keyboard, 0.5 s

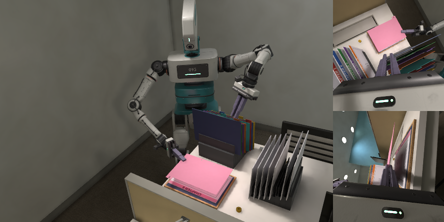R -14 1071 1269, 50 0 -86, 0 100 0, 0. L 274 771 1236, -39 92 -10, -55 -15 82, 11. Base. Camera 1891, -5 50 87, 99 11 0

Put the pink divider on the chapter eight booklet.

R> f15 x1 L> d106 f19 k3 q10 j3
